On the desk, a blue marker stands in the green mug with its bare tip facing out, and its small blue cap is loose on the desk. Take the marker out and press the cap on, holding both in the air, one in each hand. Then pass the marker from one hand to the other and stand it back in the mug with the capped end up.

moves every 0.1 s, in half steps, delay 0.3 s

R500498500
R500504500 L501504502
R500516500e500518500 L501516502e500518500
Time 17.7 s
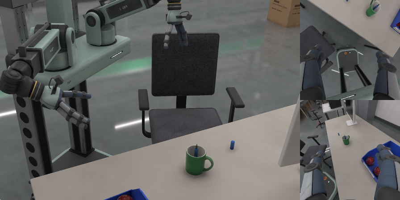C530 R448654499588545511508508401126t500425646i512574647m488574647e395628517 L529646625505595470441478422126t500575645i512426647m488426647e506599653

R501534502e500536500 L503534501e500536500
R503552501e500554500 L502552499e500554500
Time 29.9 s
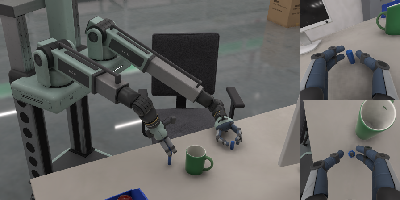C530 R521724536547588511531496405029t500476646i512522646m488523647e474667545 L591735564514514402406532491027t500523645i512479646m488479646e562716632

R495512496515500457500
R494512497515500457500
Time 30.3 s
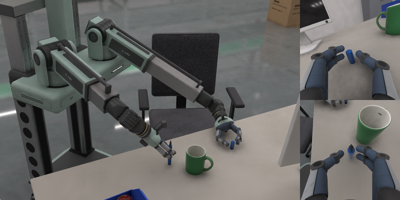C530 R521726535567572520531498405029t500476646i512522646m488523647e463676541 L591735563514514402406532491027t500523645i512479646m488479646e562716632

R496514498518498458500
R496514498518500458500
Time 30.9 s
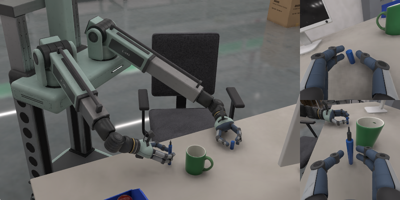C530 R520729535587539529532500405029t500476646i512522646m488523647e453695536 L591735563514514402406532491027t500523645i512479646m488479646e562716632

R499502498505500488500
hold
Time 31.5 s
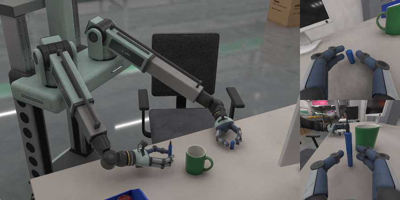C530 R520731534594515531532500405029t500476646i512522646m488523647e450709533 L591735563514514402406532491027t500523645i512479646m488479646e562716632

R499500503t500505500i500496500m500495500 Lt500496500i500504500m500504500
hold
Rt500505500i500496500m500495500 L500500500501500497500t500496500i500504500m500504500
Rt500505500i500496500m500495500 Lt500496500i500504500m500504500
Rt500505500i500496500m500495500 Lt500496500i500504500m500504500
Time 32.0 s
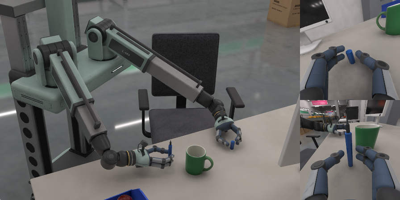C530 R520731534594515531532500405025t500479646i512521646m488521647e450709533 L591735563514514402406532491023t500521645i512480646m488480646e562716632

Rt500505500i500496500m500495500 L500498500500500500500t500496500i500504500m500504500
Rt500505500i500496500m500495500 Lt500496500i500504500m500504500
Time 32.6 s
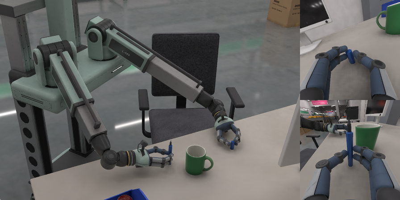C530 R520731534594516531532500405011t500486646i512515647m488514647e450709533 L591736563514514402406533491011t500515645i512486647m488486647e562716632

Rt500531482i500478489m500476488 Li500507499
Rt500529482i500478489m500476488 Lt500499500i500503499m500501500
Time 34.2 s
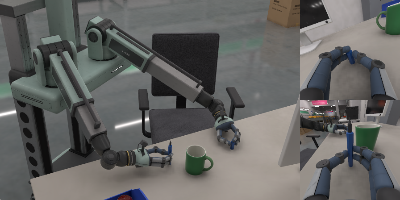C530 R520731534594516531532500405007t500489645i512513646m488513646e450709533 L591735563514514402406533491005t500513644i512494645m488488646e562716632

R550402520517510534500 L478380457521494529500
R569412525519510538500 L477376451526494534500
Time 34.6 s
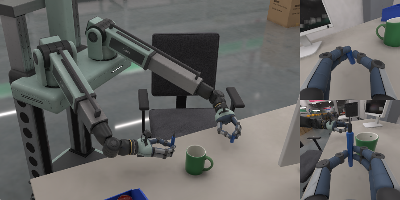C530 R523719535592524531530507405007t500489645i512513646m488513646e452697535 L590722560514521403404525491005t500513645i512495645m488488646e560704630

R599452536520512539500 L474376446528492537500
R600456535520510539500 L474378446528492537500
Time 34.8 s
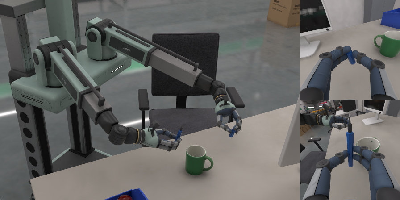C530 R529712538590532530526516405007t500489645i512513646m488513646e457687537 L588712556513530406402516491005t500513645i512495645m488488646e558691626

R600458535519510538500 L474378446525494536500
R598460534517510534500 L473384449523494533500
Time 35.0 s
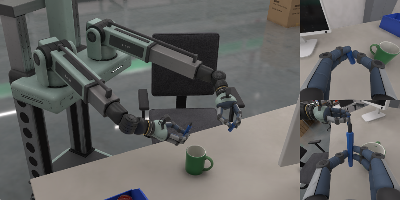C530 R537708541587541529520524405007t500489645i512513646m488513646e465679540 L585702551512539409401507490005t500513645i512495645m488488646e557677621

R581466530515508526500 L473402456520494528500
R561474523511506519500 L472426467516496521500
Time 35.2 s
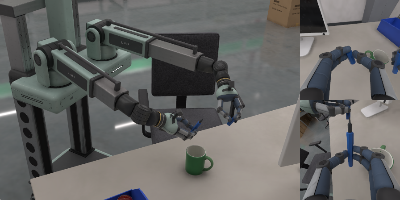C530 R545704543582549529514532406007t500489645i512513646m488513646e474672542 L583692547509548412401497488005t500513645i512495645m488488646e556664615

R535484513506504510500 L475462484
L480490497
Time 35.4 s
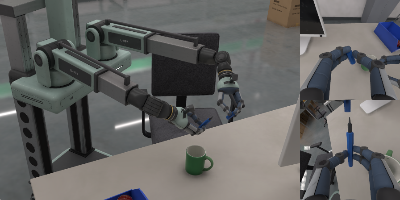C530 R554701546578556529508537408007t500489645i512513646m488513646e484666543 L581682542506554416402488486005t500513645i512495645m488488646e557652609

R504496502t500527484i500477488m500475487 Li500502500m500510496
hold
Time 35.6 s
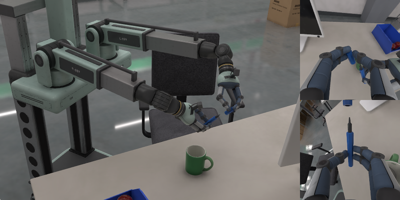C530 R559699548575559530505541409007t500489645i512513646m488513646e491662544 L578676540503558419403483484005t500513645i512495645m488488646e556644604

L498500501
hold
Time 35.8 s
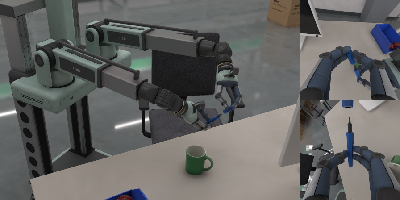C530 R560699549575560530504541409007t500489645i512513646m488513646e494661545 L577676540503559419403482484005t500513645i512494645m488488646e555642603

hold
L495506503495500496500
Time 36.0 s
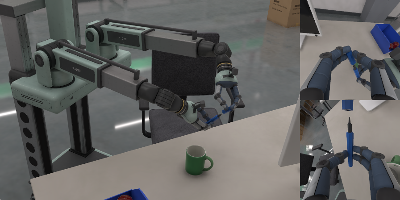C530 R560699549575560530504541409007t500489645i512513646m488513646e494661545 L577676540503559419403482484005t500513645i512494646m488488646e554642604

L489510504491500489500
L486516508
L486514508496500493500
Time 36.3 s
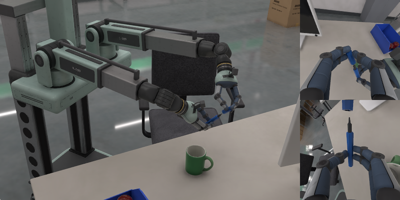C530 R560699549575559530504541409007t500489645i512513646m488513646e494661545 L577677540503559419403482484005t500513645i512494646m488488646e555642604

L489516509
L487518510
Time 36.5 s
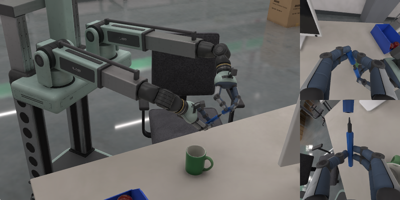C530 R560699549575559530504541409007t500489645i512513646m488513646e494661545 L576677540504557418403484484005t500513645i512494646m488488646e553644605

L487518510
L486516508
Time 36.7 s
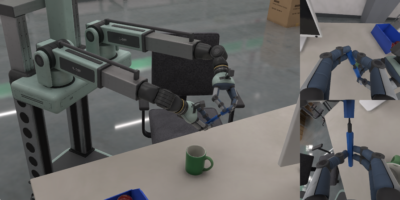C530 R560699549575559530504541409007t500489645i512513646m488513646e494661545 L575679541505556417402487484005t500513645i512494646m488488646e551646606

L490510506
hold
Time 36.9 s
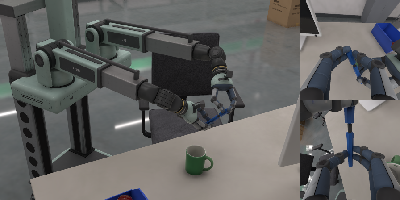C530 R560699549575559530504541409007t500489645i512513646m488513646e494661545 L574680541506556417402487485005t500513645i512494646m488488646e550647606

hold
hold
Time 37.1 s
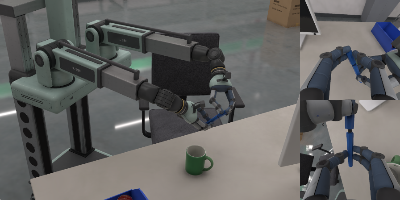C530 R560699549575559530504541409007t500489645i512513646m488513646e494661545 L573682542506556417402487485005t500513645i512494646m488488646e549649607

Li500503499m500511496
hold
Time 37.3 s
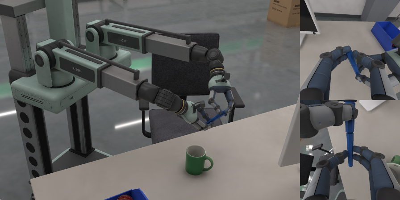C530 R560699549575559530504541409007t500489645i512513646m488513646e494661545 L572683542506556417402487485005t500513645i512494646m488488646e548649608

L497502502499500498500
L494506506497500495500
L491510508t500491496m500512495
L487514510498500497500t500489495i500505498m500513494
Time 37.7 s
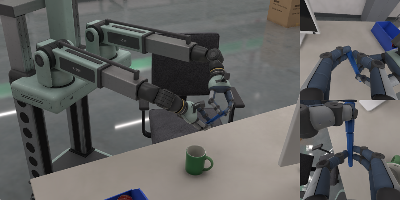C530 R560699549575559530504541409007t500489645i512513646m488513646e494661545 L572683542506556417402487485005t500513645i512494646m488488646e548649608

R502494499 L486516508t500488495i500506497m500514494
L486518508t500488495i500507497m500515494
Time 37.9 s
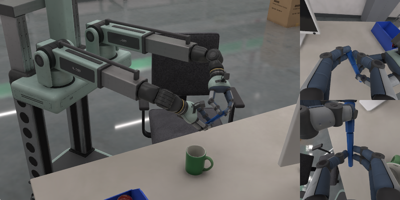C530 R560699549575560530504541409007t500489645i512513646m488513646e494661545 L572683543506555417402488484005t500513645i512494646m488488646e548650608

L486516508i500508497m500515493
Lm500516493
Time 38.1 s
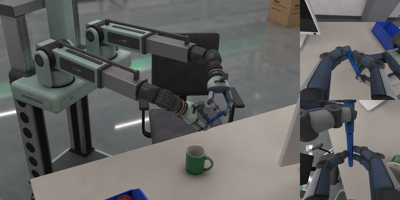C530 R559700549574560530504541409007t500489645i512513646m488513646e493661545 L571683543507554416402489484005t500513644i512494646m488488646e546651609

Rt500528482i500478489m500476488 Lt500488495i500511495m500512496
L490512503
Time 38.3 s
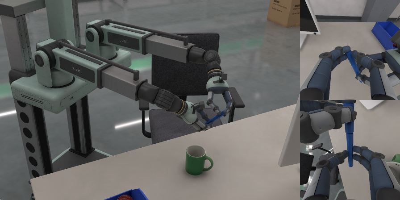C530 R559700549574560530504541409007t500489645i512513646m488513646e493662545 L571684543508553416402490484005t500512644i512493647m488487646e546652609

hold
hold
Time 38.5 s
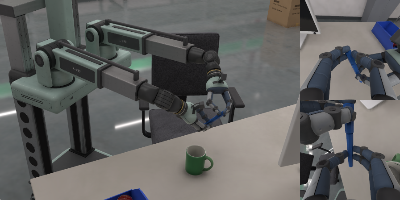C530 R559700549574560530504541409007t500489645i512513646m488513646e493662545 L571684544508553416402490484005t500512644i512492647m488487646e545652610

L490514506
L488516507i500513495m500514495
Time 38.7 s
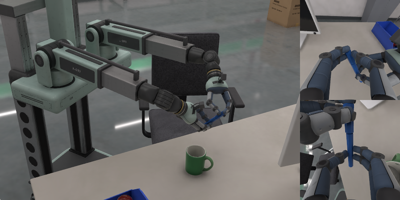C530 R559701549574560530504541409007t500489645i512513646m488513646e493662545 L571684544508553416402490484005t500511644i512492647m488486647e545652610

L488518507
hold
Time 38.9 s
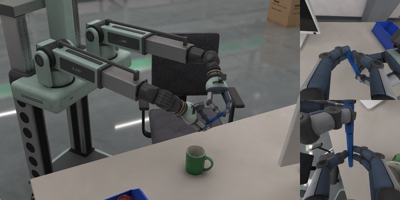C530 R559701549574560530504541409007t500489644i512513646m488513646e493662545 L571685544508553416402490484005t500511644i512492647m488486647e545652610

L489514504
hold
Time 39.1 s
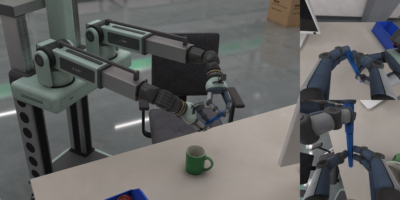C530 R559701549574560530504541409007t500489644i512513646m488513646e493662545 L570685544508553416402490484005t500510644i512492647m488485647e545652610

hold
L497502499
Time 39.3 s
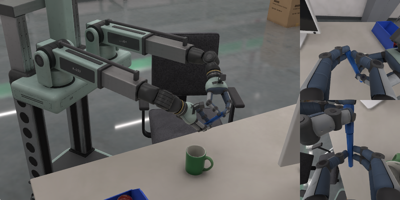C530 R559701550574560530504541409007t500489644i512513646m488513646e493662545 L570685544508553416402490484005t500510644i512491647m488485647e545653610

L504492495
L509486492
L509484492
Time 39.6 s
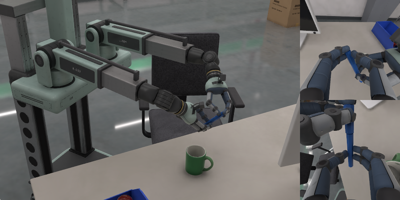C530 R559701550574560530504541409007t500489644i512513646m488513646e493662545 L570685544508553416402490484005t500510644i512491647m488485647e545653610

L506488494
Lt500487494i500510495
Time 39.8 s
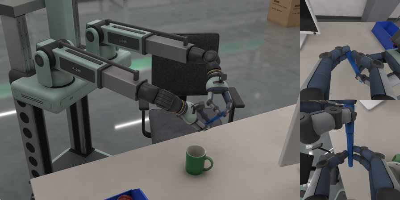C530 R559700549574560530504541409007t500489644i512513646m488513646e493662545 L571684543508554416402490484005t500511644i512492647m488486647e546652610

hold
Lt500488495i500507497m500511496
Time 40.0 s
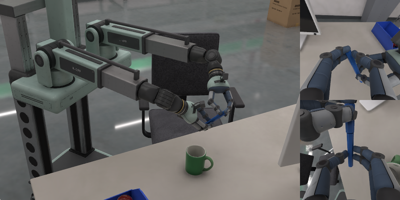C530 R560699549575560530504541409007t500489644i512513646m488513646e494661545 L572683543507554416402489484004t500512645i512494647m488487647e547651609

Lt500491496i500505498m500509497
hold
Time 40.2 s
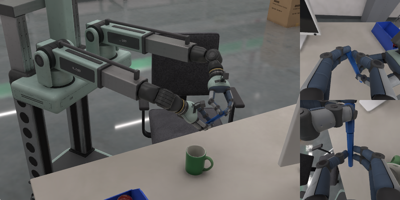C530 R560699549575559530504541409007t500489644i512513646m488513646e494661545 L572683542507554416402489485004t500512645i512494646m488487647e547650608

Lt500495498i500503499m500505499
Lt500499500i500501500m500501500
Lt500502500i500498500m500498500
Lt500504500i500496500m500496500
Lt500510499i500484499m500490499
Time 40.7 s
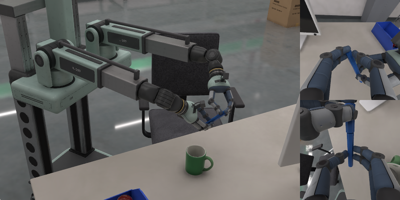C530 R560699549575559530504541409007t500489644i512514646m488513646e494661545 L572683542507554416402489485005t500513645i512494647m488486647e547650608

Lt500511500
Lt500506500i500489500m500495499
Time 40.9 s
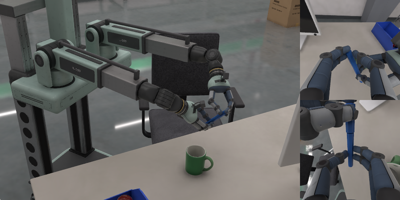C530 R560699549575559530504541409007t500489644i512514646m488513646e494661545 L572683542507554416402489485008t500514645i512493647m488485648e547650608

Lm500499500
R493498492497500495500 L493496495496496500500m500501500
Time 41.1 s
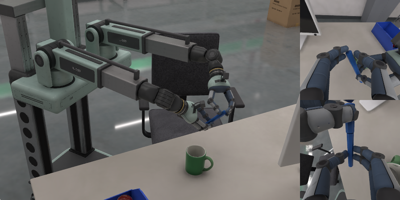C530 R560699549575559530504541409007t500489644i512513646m488513646e494661545 L572682542507554416402489485020t500520645i512485646m488480647e547650608

R484500479490500487500 L480494486489492497500
R474504466484500477500 L463494480490490494500
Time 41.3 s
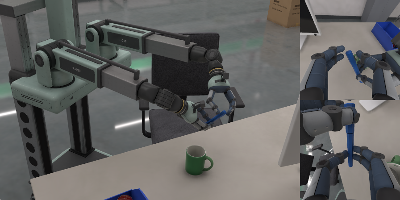C530 R560699549575559530504541409007t500489644i512513646m488513646e494661545 L572682542507554416402489485029t500524645i512479646m488477647e547650608

R467506459480498468500 L448498477499494494500
R466506457478498464500 L441502476508500493500
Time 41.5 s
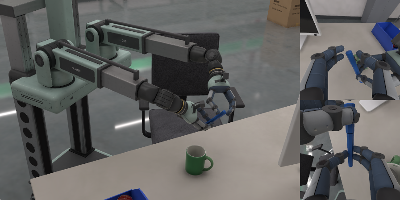C530 R559699548575559529504540408007t500489644i512513646m488513646e493661545 L572682542508553416402489484029t500524645i512478646m488478647e547650608

R467504459477498463500 L441506476514502492500
R468504460478498464500 L442508475517502490500
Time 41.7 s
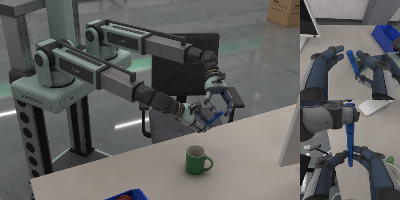C530 R557699545579555527507535407007t500489644i512513646m488513646e490663544 L569682540512550414402490481029t500524645i512478646m488478647e543651608

R468506460478498464500 L443510477518502492500
R470506459478498464500 L443512473518502492500
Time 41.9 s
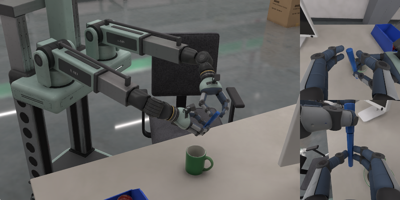C530 R554700541585547524511528405007t500489644i512513646m488513646e485667542 L563682538512552416402493481029t500524645i512478646m488478647e538651606

R469506458477498463500 L445516472518500492500
R469506458476500465500 L448518470519498494500
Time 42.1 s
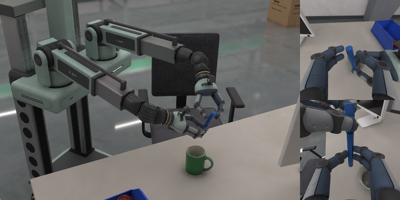C530 R552700538589540522515520403007t500489644i512513646m488513646e480671541 L559683536514556418402496481029t500524645i512478646m488478647e533650603

R470504459478500469500 L453520469521496497500
R477502467484500477500 L465518474518496499500
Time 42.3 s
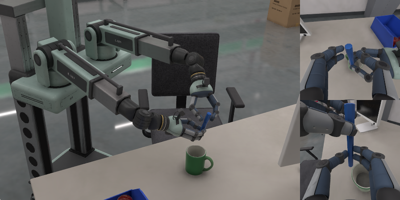C530 R550701534593531520517512402007t500489644i512513646m488513646e476675539 L554685534514560422402500482029t500524645i512478646m488478647e528649600

L479510484512498500500
hold
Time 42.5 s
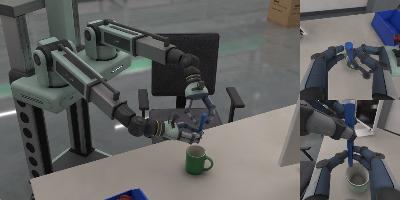C530 R547701530596523518518504402007t500489644i512513646m488513646e472680537 L549687531516564425402502481029t500524645i512478646m488478647e524649596

hold
hold
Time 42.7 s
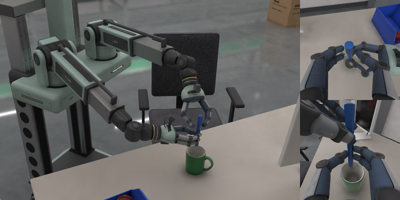C530 R545701528597517517518498402007t500489644i512513646m488513646e470683535 L546688529517568429402504480029t500524645i512478646m488478647e520648592

R498500501
hold
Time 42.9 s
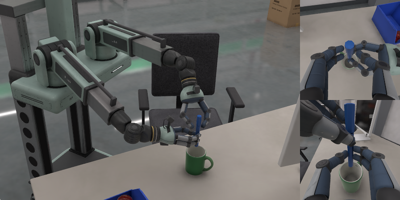C530 R545701527597516517518497402007t500489644i512513646m488513646e469684534 L546689528517569430402504480029t500524645i512478646m488478647e519648591

L498498501t500496500i500505500m500505500
L497498499
L497498499501502502500t500496500i500505500m500505500
Lt500496501i500505500m500505500
Lt500496501i500505500m500505500
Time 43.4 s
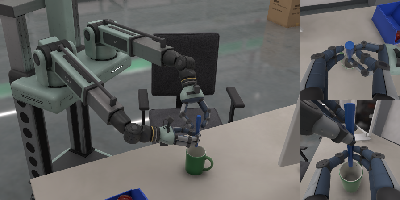C530 R545701527597516517518497402007t500489644i512513646m488513646e469684534 L546689528517569430402504480027t500523645i512479647m488479647e519648590

Rt500528484i500477489 L500498500500500500500t500496500i500505500m500505500
Lt500494500i500505500m500505500
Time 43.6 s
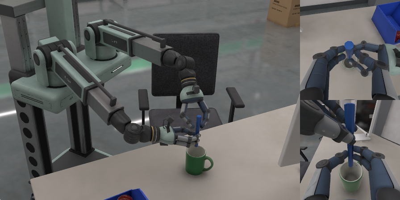C530 R545701527597516517518497402007t500489644i512513646m488513646e469684534 L546689528517569430402504480021t500520645i512482647m488482647e519648590

Lt500494500i500500499m500506500
Lt500499500i500501500m500501500
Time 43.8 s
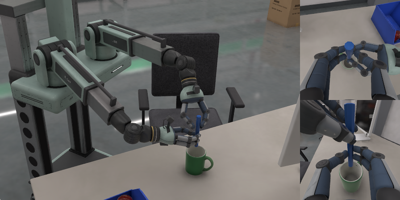C530 R545701527597516517518497402007t500489644i512513646m488513646e469684534 L546689528516570430402503481016t500518646i512485647m488485647e520647590

Lt500497498i500505498m500504498
hold
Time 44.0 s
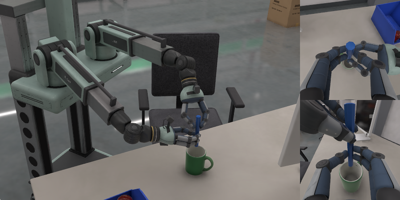C530 R544701527597516517518497402007t500489644i512513646m488513646e469684534 L546689528516570430402503481011t500515646i512487647m488487647e520647590

hold
Li500503499
